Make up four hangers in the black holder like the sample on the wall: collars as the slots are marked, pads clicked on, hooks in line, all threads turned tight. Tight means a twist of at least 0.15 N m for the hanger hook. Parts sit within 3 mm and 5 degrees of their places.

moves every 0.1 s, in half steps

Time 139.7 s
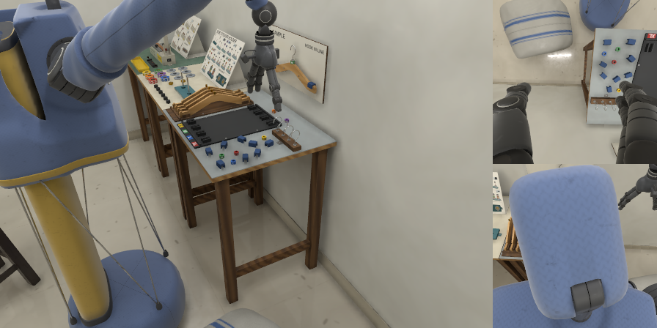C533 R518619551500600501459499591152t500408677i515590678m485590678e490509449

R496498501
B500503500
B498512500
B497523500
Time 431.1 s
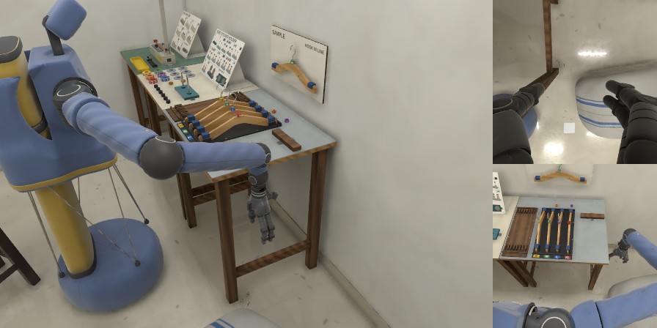C533 R510763541500600500543500410110t500433677i515565678m485566678e441629473

R496536501e501542502
R496542501e501548502
R498544501e503548501
R500532500e501540502
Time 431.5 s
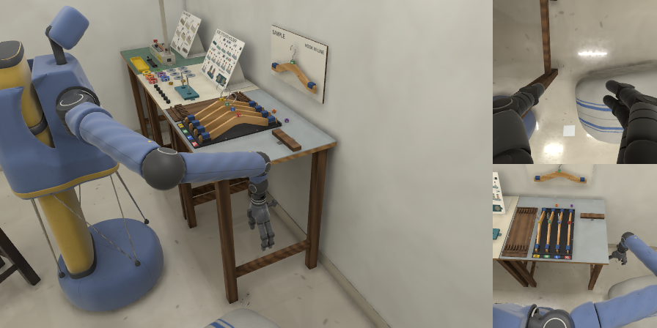C533 R510772541500600500543500410110t500433677i515565678m485566678e441638473

R498532501e500540500
R498542501e501548502
R498544501e503548503
R498540501e501544502
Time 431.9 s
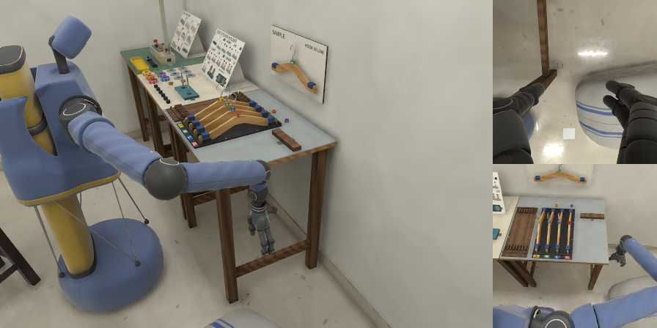C533 R510781541500600500543500410110t500433677i515565678m485566678e441647473

R498538501e500544500
R498540501e500548500
R498544501e503548503
R500540500e503546501
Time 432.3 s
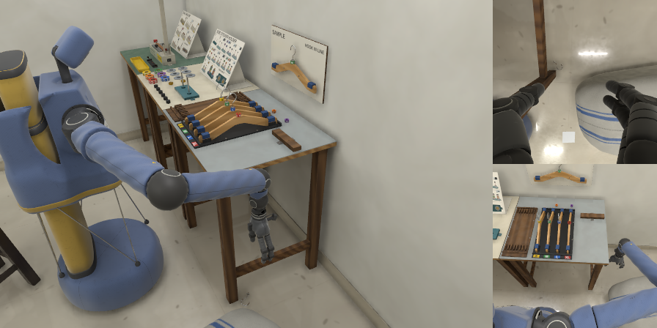C533 R510791541499600500543500410110t500433677i515565678m485566678e441656473

R501532502e503540501
R498528501e501534502
R498534501e501538502
R498540501e500546500
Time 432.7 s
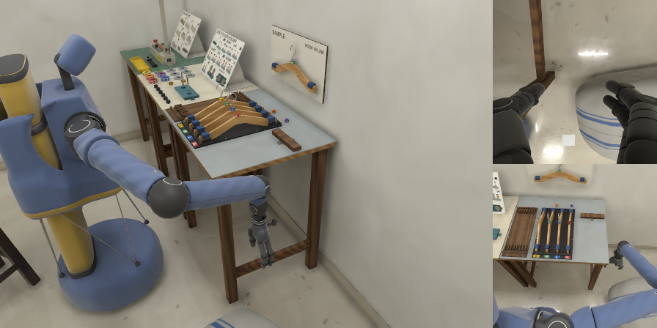C533 R510799541500600500543500409110t500433677i515565678m485566678e441664473

R498538501e500548500
R498532501e500546500
R500526500e500540500
R498522501e503530503
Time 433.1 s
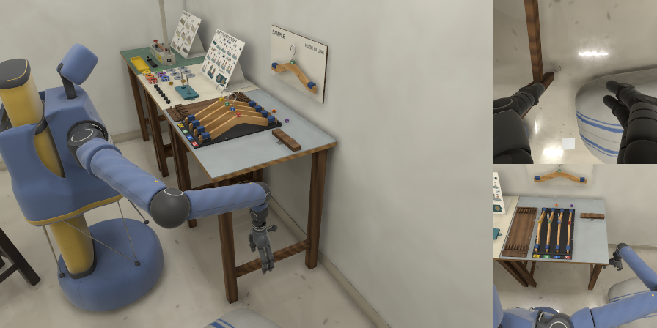C533 R510806541500600500543500409110t500433677i515565678m485566678e441673472

R498514501e501520502
R498508501e503512501
hold
hold
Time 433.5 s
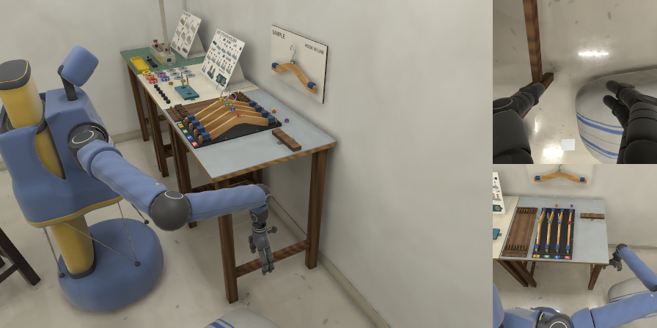C533 R510808541500600500543500410110t500433677i515565678m485566678e441676472

hold
hold
R498500501
R498518501
R498542501
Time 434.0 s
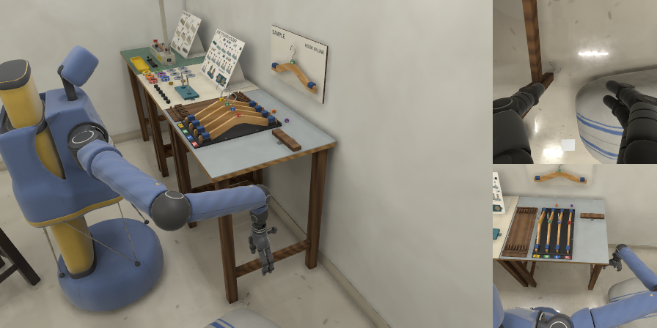C533 R510810541500600500543500410110t500433677i515565678m485566678e441676473

R496568501
R496584501
R495596504e527528529
R494602502
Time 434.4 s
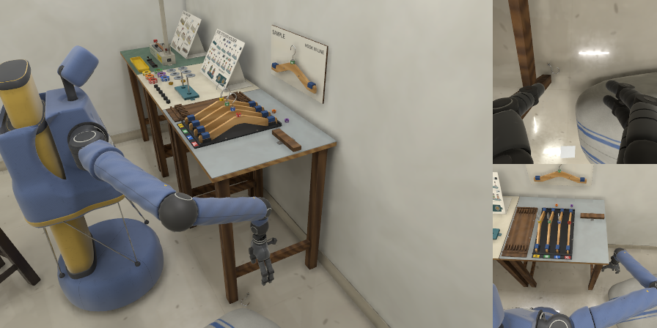C533 R509828542499600500543500409110t500433677i515565678m485566678e446682478

R495602504
R494602502
R495602504
R493602504e526550540
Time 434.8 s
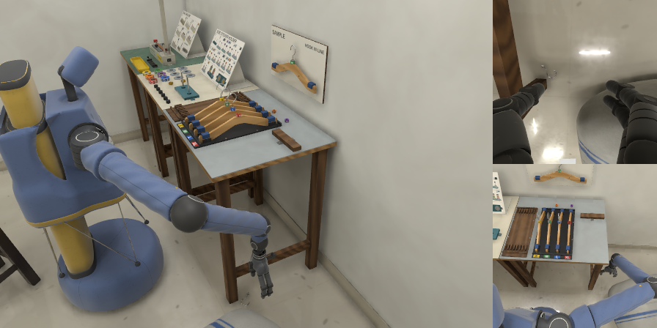C533 R509850542499600500543500409110t500433677i515565678m485566678e452691486

R491602505e525552542
R489600506e520558540
R487596506e518560540
R490586508e515556539
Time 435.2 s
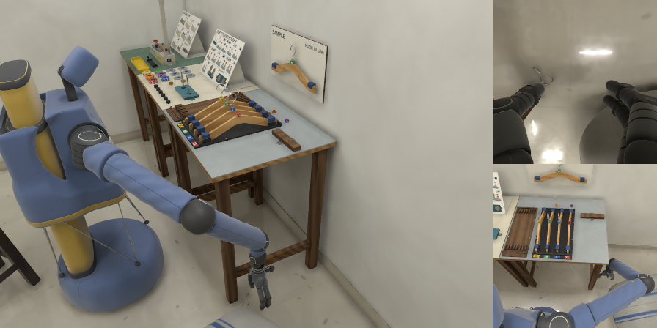C533 R507873543499600499543500410110t500433677i515565678m485566678e457702495

R494566506
R495546504
R496524501
hold
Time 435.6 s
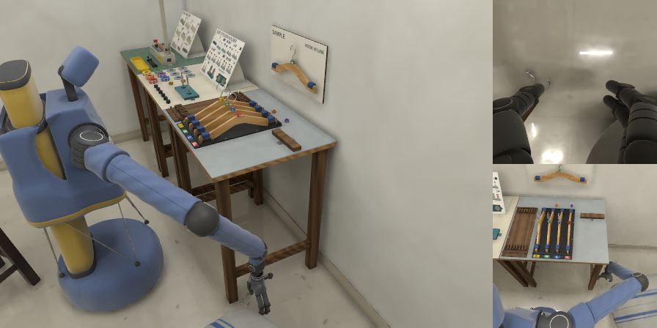C533 R505884544499600500543500410110t500433677i515565678m485566678e459709500

hold
hold
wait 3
R503496501
hold
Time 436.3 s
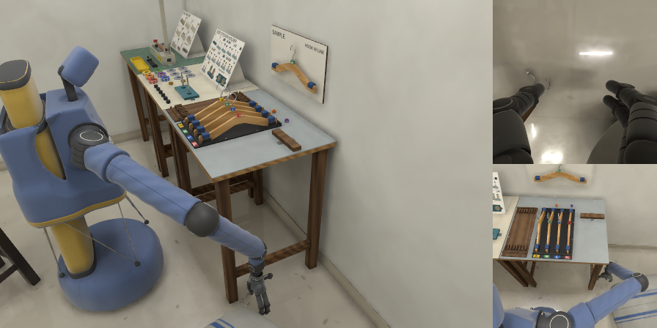C533 R506884544500600500543500410110t500433677i515565678m485566678e459709500

hold
hold
R487512504
R473528507499500498500
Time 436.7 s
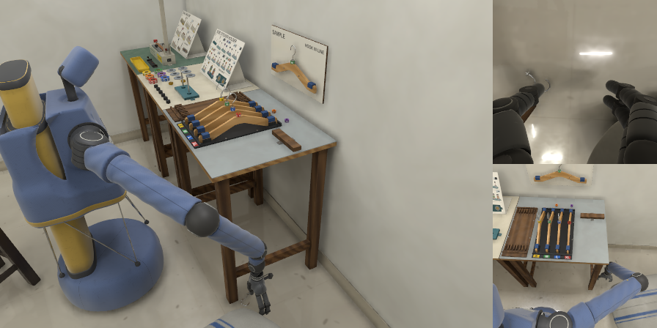C533 R505885544500600500543500410110t500433677i515565678m485566678e459710500

R463540510497500497500
R463546510
R472544510497500499500
R483542506
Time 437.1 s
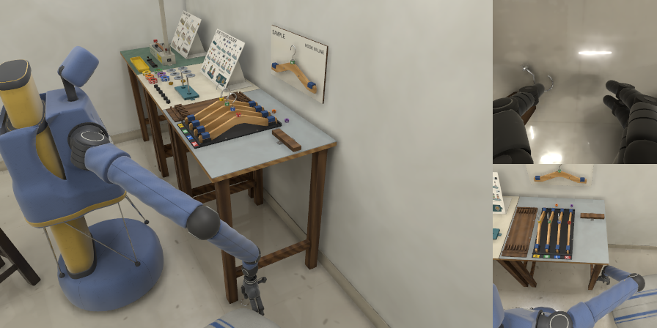C533 R498895546501600498543498410110t500433677i515565678m485566678e459717503

R492534503
R497526499
R499514503
hold
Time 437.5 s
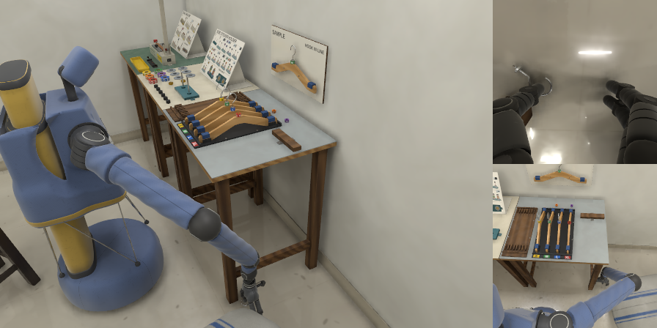C533 R497902547501600498543498410110t500433677i515565678m485566678e459721506

hold
hold
hold
R500500500
R500504500
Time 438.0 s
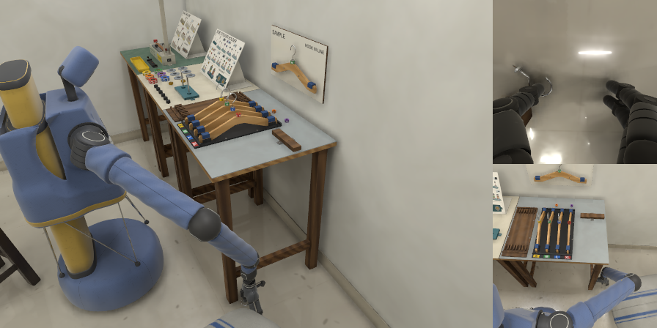C533 R497902547501600498543498410110t500433677i515565678m485566678e459721506

R500506500
R500504500
R500504500
R500496500
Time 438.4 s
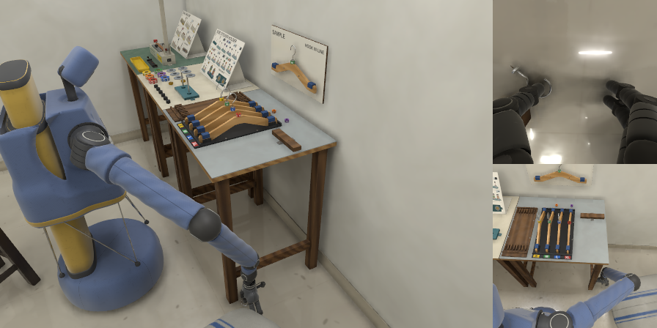C533 R497903547501600498543498410110t500433677i515565678m485566678e459723507

Rt500500499
hold
hold
hold
hold
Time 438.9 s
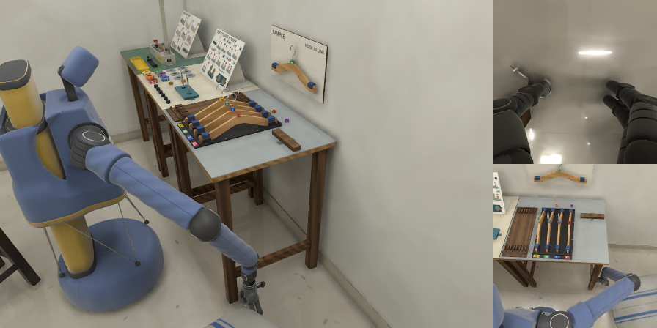C533 R497903547501600498543498410110t500433676i515565678m485566678e459722507

R503496495
R505496490
R508496487
R509496484
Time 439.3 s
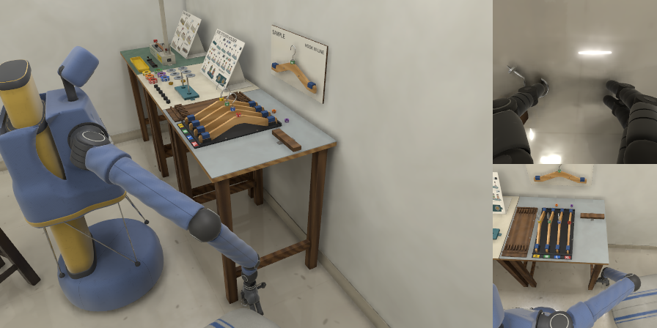C533 R498903545501600498543498410110t500433676i515565678m485566678e459722507

R513496481
R514496478
R516496480t500500501
R517496482
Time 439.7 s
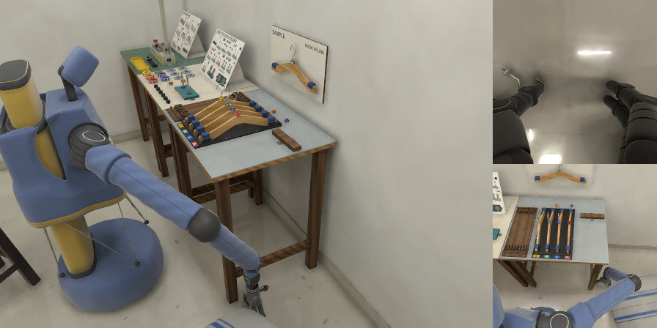C533 R501903541501600498543498410110t500433676i515565678m485565678e459722506

R522496484
R527498480
R530498477m500508498
R528498476t500501500m500508498
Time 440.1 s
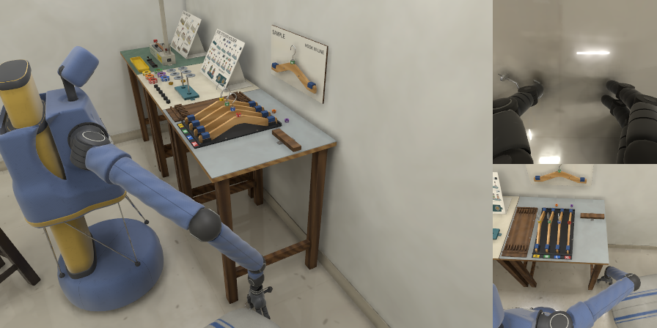C533 R506903538501600497543497410111t500431677i515565678m485564679e459722507

R528498482
R528498484t500502500m500499500
R525496487t500502500
R522496490t500502500
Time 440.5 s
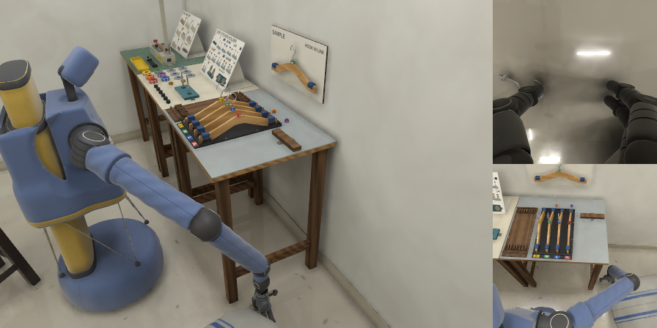C533 R512903534500600498543498410111t500433677i515565678m485566678e459723508

R515496493t500502500
hold
hold
hold
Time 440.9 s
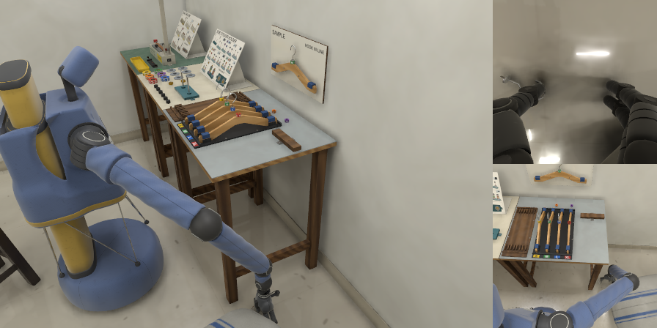C533 R514903533501600498543498410109t500434677i515565678m485566678e460724509

R497490503t500508500i500492500m500491500
R492482507t500511500i500489500m500487500
R491472509t500510500i500489500m500487500
R491466509t500506500i500488500m500488499
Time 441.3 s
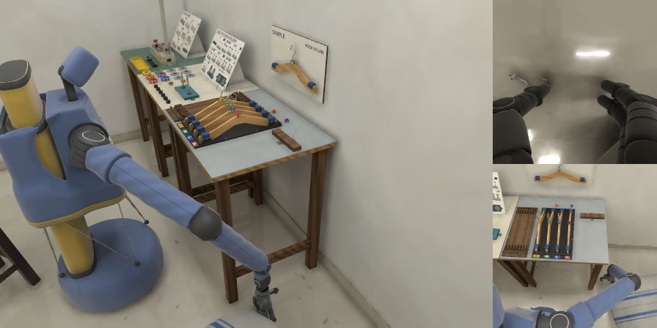C533 R512899535501600498543497410087t500444677i515554678m485553678e460721507

R487464517500510500500t500504500i500488496m500488493
R482464529503520501500t500504500i500488491m500488488
R482468546503536501500t500508497i500487483m500487484
R482474553503550501500t500512490i500489486m500495492
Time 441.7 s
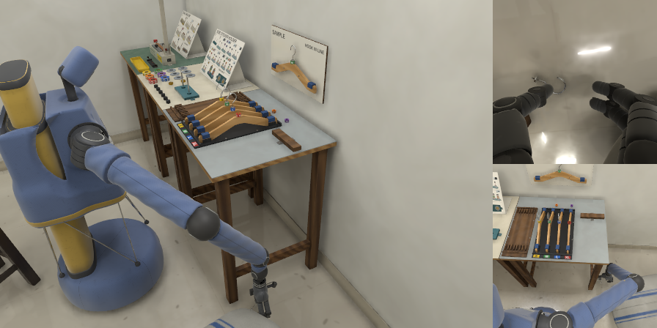C533 R509893543501600499524499403061t500452675i515536665m485535663e459717503

R485482543503558501500t500512486i500497492m500496494
R489488525503560501500t500511487i500502500m500501500
R492492513500562500500t500506499i500499499m500498498
R493492511500562500500t500496504i500498499e492514496
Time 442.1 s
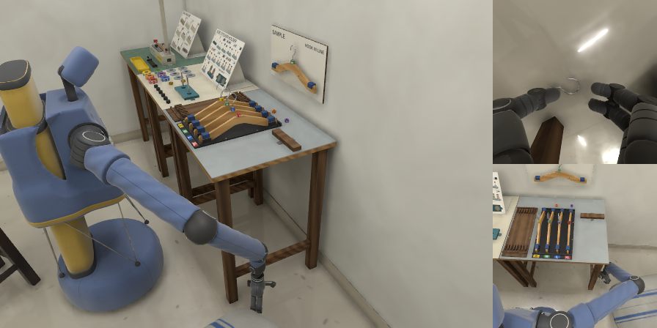C533 R507891548500600500478500402047t500464664i515534661m485534661e456719501

R494492506500562500500t500499499e492512494
R494494506500562500500t500502494m500499500e492516496
R494496506500562500500t500503496i500499500
R496494506500562500500i500497500m500497500
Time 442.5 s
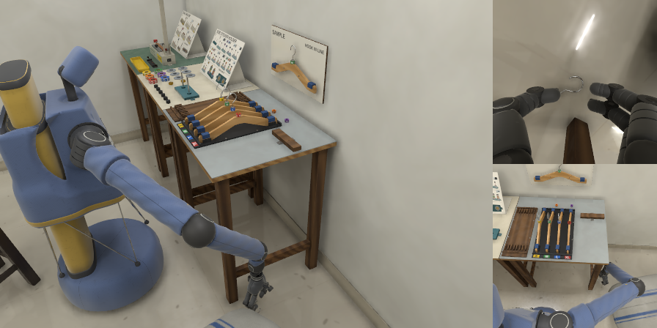C533 R505890549500600500436500423045t500465660i515533660m485532660e454721499

R495494504500562500500t500499500i500499500m500499500
R496494506500562500500t500502498i500498499m500499499
R494494506500562500500t500501498i500501500m500501500
R496494506500562500500t500501499
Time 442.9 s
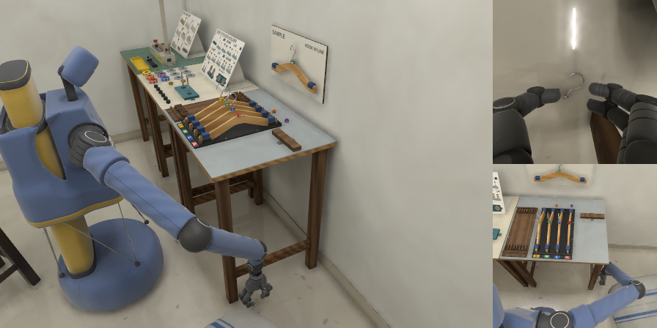C533 R504889550500600500408500460043t500466659i515531660m485531660e452724496

R495494504500558500500
R497496503500552500500
R497496503500542500500e499508503
R497494503500530500500
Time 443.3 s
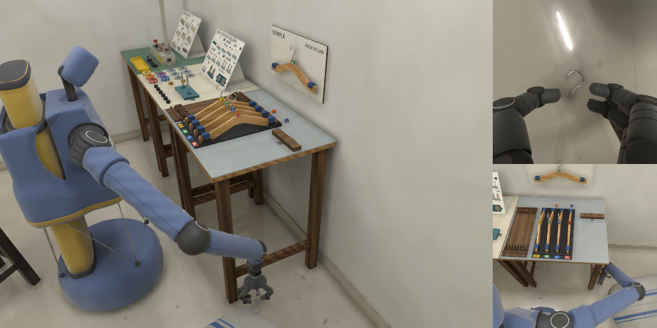C533 R504889551500600500400500495044t500466659i515532660m485532660e450726495

R498494501499516498500
hold
R498498501500500500500
hold
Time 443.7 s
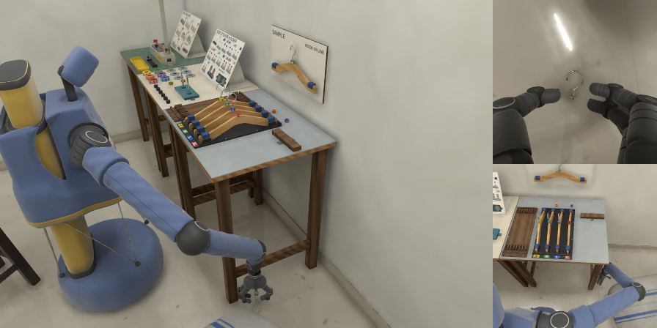C533 R504889551500600500400500499044t500466659i515532660m485532660e449726494

R500500500
R500514500
R499530498
R501540497
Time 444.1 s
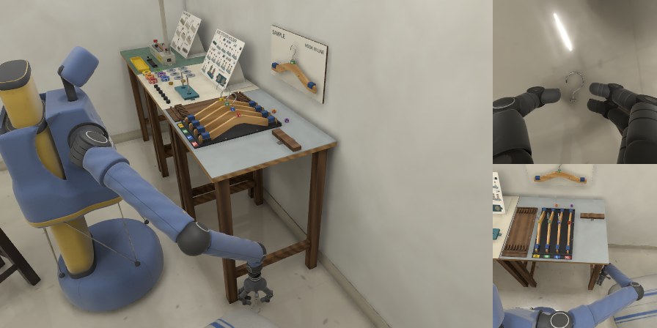C533 R504894550500600500400500499044t500466659i515532660m485532660e450729496

R502542499
R500538500
R499534498
R498528501
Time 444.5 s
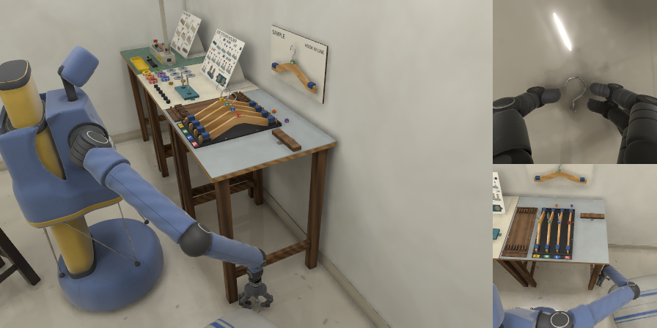C533 R504903550500600500400500499044t500466659i515532660m485532660e450734501

R500522500
R500512500
hold
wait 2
R500498500
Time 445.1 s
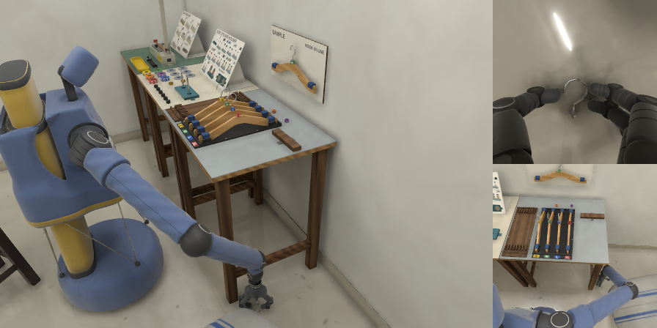C533 R504905550500600500400500499044t500466659i515532660m485532660e450737502

R500500500
R498502501
R498504501
R500504500
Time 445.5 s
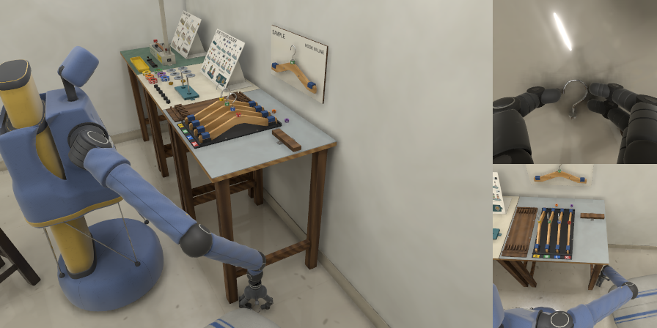C533 R504907550500600500400500499044t500466659i515532660m485532660e450738503

R500502500
R500502500
R500502500
R500502500
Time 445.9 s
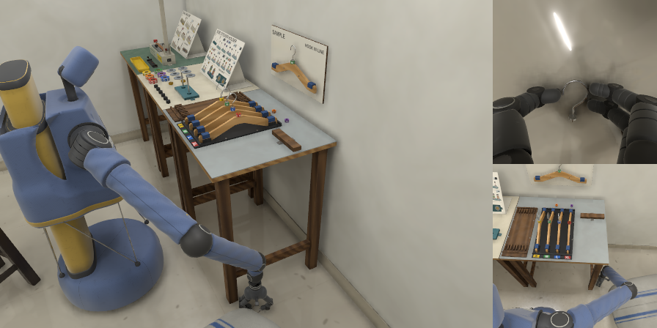C533 R504908550500600500400500499044t500466659i515532660m485532660e450739504

R500502500
R500496500
hold
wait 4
Rt500506500i500496500m500496500
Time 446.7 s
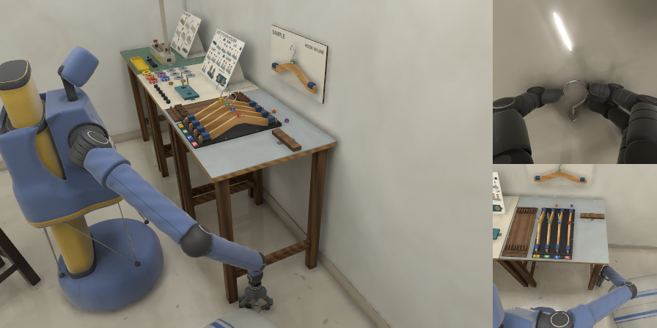C533 R504908551500600500400500499044t500466659i515532660m485532660e450739504

Ri500495500m500495500
R500498500t500505500m500495500
Rt500501500i500495500m500495500
Rt500498500i500501500m500495500
R500500500t500499500i500499500m500500499
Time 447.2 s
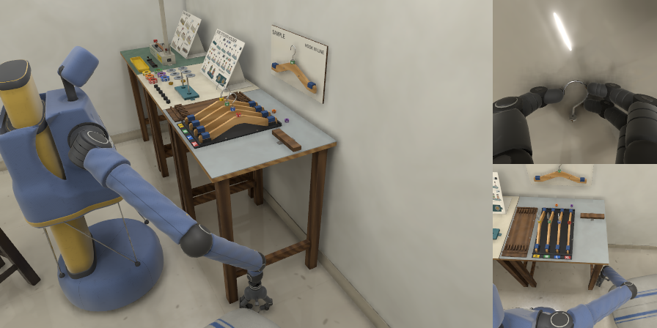C533 R504908551500600500400500499035t500470659i515528660m485526660e450739504

Rt500502498i500499499m500500499
R500498500t500503499i500498500
Ri500497500m500498500
hold
hold
hold
Rt500503499i500497499
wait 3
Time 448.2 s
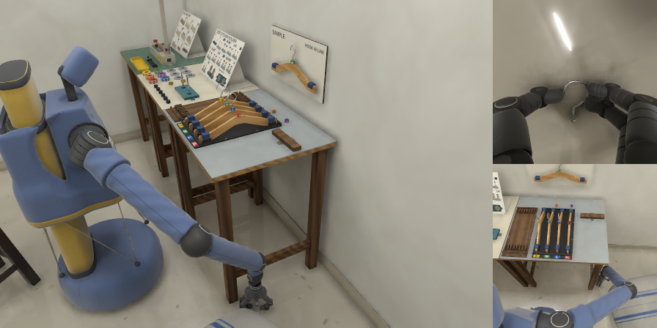C533 R504908551500600500400500499034t500471658i515528660m485526660e450739504

hold
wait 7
R500490500
R500484500
R500480500t500502500m500498499
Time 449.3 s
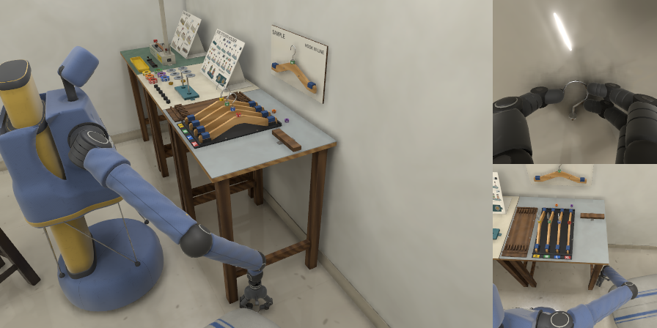C533 R504906550500600500400500499033t500471658i515528660m485526660e450738503

R500478500t500503500i500496499m500498499
R500476500m500497499
R500474500
R500464500
